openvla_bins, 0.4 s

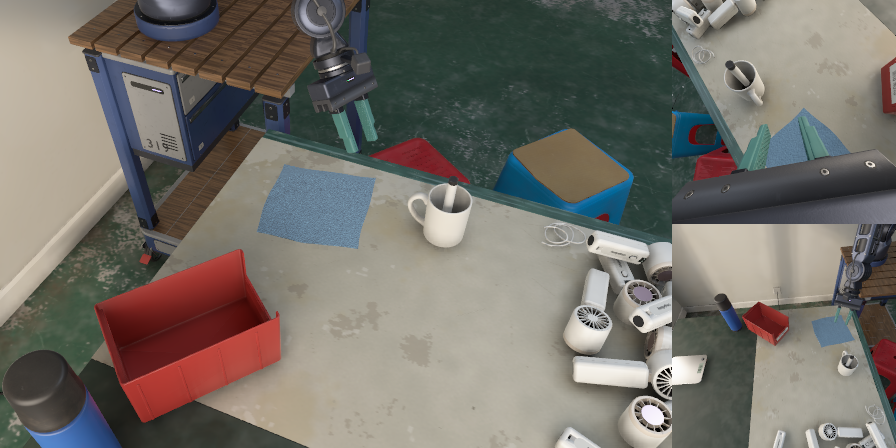R 43 -146 1063, 33 88 35, -70 48 -54, 40. Camera 873, 1 -68 -73

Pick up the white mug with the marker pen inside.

159 147 145 130 99 76 93
